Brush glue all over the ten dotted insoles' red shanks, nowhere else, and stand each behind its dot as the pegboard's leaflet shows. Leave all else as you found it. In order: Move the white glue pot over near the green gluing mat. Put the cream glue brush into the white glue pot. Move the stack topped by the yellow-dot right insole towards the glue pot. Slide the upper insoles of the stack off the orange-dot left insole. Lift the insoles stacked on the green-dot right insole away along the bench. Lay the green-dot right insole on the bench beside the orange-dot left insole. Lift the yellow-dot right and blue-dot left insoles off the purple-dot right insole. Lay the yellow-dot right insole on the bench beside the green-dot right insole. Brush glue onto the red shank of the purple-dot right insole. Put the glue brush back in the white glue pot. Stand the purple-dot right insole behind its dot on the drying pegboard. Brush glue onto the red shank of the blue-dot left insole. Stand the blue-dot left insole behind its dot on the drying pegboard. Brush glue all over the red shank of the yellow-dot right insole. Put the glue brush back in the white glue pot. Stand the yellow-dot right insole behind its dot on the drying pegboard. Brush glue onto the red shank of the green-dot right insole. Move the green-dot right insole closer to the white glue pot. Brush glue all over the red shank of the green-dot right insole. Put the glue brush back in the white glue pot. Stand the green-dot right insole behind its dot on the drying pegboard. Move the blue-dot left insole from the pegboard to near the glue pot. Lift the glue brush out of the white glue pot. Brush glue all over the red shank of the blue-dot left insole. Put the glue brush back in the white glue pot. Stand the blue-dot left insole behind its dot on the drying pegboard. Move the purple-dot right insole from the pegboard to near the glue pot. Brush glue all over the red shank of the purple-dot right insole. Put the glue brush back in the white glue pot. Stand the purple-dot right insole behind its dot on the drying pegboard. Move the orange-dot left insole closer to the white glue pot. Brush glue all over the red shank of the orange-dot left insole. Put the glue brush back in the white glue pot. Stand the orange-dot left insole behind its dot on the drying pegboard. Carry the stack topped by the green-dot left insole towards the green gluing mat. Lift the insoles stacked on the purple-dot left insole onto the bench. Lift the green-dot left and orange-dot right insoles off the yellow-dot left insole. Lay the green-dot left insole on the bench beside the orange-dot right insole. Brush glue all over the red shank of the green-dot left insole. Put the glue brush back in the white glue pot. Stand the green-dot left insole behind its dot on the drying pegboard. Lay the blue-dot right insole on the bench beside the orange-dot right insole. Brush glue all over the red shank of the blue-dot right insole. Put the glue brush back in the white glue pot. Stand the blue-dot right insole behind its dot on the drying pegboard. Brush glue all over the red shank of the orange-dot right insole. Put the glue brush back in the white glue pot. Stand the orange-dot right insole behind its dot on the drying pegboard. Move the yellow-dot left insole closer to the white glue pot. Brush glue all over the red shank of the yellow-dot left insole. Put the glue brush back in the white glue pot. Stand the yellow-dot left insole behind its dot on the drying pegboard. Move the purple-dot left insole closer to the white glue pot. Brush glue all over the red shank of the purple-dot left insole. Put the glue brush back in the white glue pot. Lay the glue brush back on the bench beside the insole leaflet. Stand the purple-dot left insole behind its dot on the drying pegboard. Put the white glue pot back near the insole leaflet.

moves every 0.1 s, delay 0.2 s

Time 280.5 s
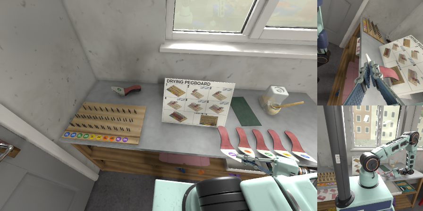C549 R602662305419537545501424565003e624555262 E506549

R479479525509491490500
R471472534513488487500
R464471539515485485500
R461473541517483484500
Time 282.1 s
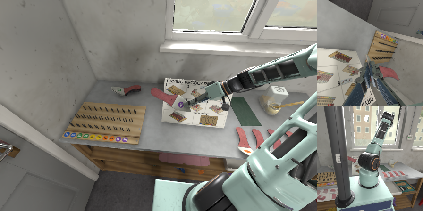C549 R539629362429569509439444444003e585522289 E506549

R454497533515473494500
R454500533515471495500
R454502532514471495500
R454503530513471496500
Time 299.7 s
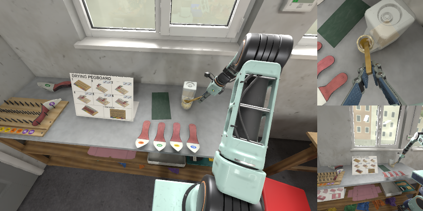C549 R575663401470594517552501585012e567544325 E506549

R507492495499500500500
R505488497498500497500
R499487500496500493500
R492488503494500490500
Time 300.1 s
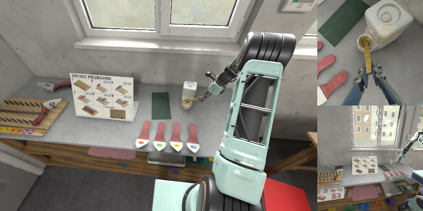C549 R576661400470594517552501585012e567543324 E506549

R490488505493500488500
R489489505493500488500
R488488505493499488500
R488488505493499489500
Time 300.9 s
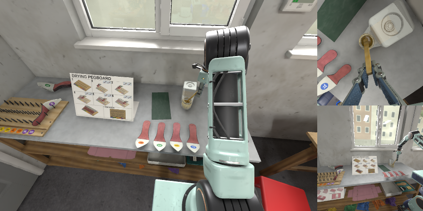C549 R569650403501600499551500586011e544542328 E506549

R495476502495500492500
R497478501496500494500
R498483502497500495500
R498489501497500497500
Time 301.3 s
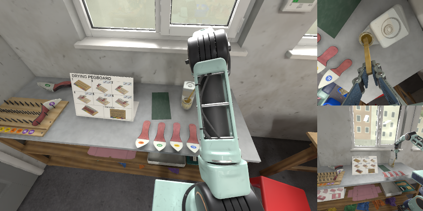C549 R566642404516598491551500586011e536545329 E506549

R499495501
R499498501500500499500
R499498500500500499500
R499497500
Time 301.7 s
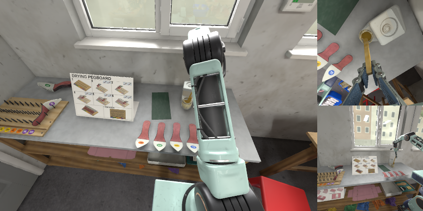C549 R565636405521597487551500586011e534547330 E506549

R500497501499500499500
R499497501
R498497501
R499497500
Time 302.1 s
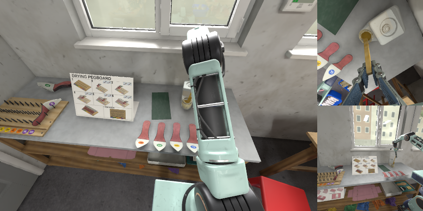C549 R565635405522597487551500586011e533547330 E506549

R500497501499500499500
R499497501
R499498501
R499497500500500499500
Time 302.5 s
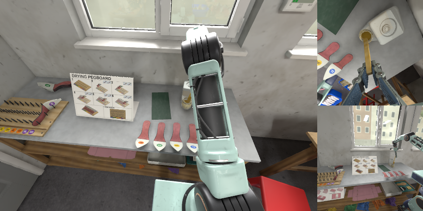C549 R564634406523596486551500586011e533548331 E506549

R499497500
R498497501
R499497501499500499500
R499497501
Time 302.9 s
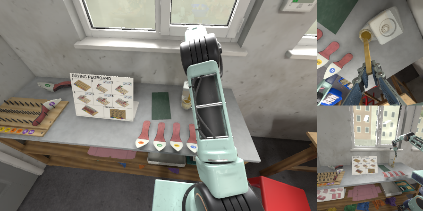C549 R564633406524596486551500586011e532548331 E506549

R498498501
R499498500
R499497500500500499500
R499497501
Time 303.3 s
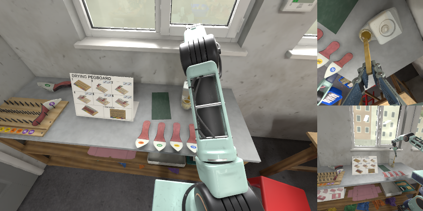C549 R563632406525596485551500586011e532549331 E506549

R498497501499500499500
R499497501
R499497500
R501493496500500502500
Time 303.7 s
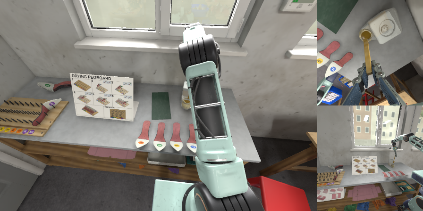C549 R563630406526595484551500586011e532549331 E506549

R504491492500499505500
R510498485501497511500
R515508478502495516500
R516513475503495517500
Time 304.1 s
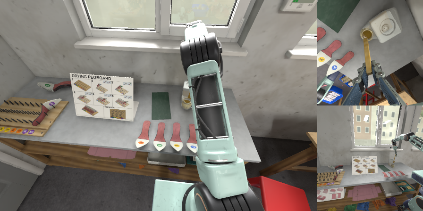C549 R563628405524596484550502586011e533547330 E506549

R516515474503495518500
R515517475503495518500
R516519475503495518500
R516520474504495518500
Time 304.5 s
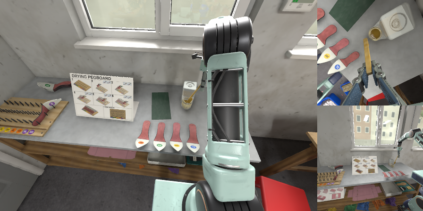C549 R570633395500599489542510590011e544536323 E506549

R516520475505496517500
R516522475505496517500
R516524474505495517500
R516525474505495517500
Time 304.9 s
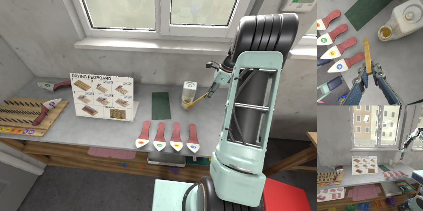C549 R576640385477597493533515593011e559533318 E506549

R516525474506496517500
R516527475507496517500
R516528475507496517500
R516530474507497517500
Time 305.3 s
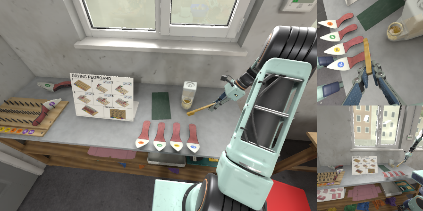C549 R584652372450587498522514597011e577539317 E506549

R516531474508497516500
R516533474508497516500
R515533475508497516500
R512527481507498512500
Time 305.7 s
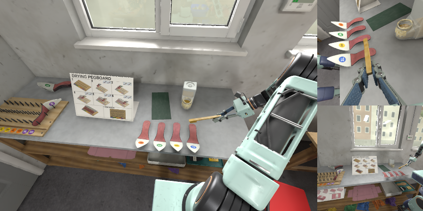C549 R590663363432573503515509599011e596553314 E506549

R507519487504500507500
R503510493502500504500
hold
hold
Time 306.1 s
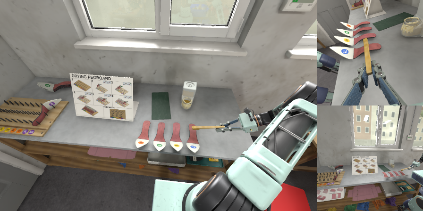C549 R596677353417556508510501599011e610571310 E506549

hold
R498494505499500497500
R495488511499500494500
R490479520499500489500
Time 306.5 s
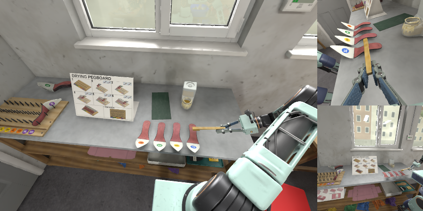C549 R597677353417554508510500600011e611572310 E506549

R487472528499500486500
R485468532499500484500
R485467533498499484500
R485468534498499483500
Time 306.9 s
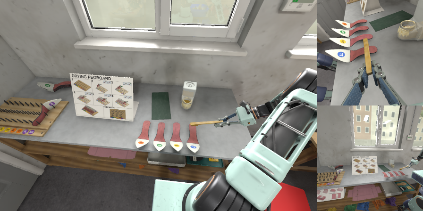C549 R593669361426566508510500600011e601558313 E506549

R484470534499500483500
R485471533499500484500
R485471534498500484500
R485473534498500483500
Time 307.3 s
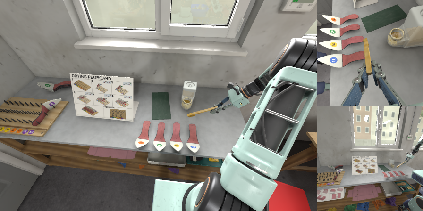C549 R586655375445583506509499600011e583542316 E506549

R483473534499500483500
R484474534499500483500
R485476533498500483500
R485477534498500483500
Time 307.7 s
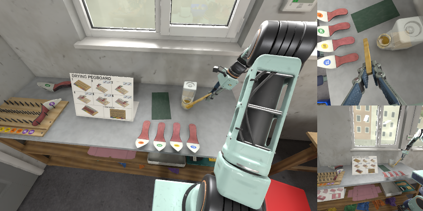C549 R579643390468595504509499600011e566535318 E506549

R485479532499500484500
R488485525499500487500
R492490517499500491500
R497496509
